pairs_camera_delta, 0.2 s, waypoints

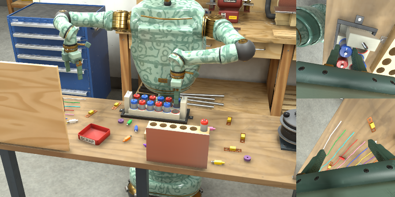R -362 -124 1757, 1 87 49, 63 37 -68, 110. L 138 5 1715, 2 88 48, -22 47 -86, 31. Base. Camera 917, -1 -87 -49

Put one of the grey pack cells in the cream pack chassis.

R: position x=+0 y=+0 z=+0 | L: position x=+0 y=+1 z=+0 grip=-31
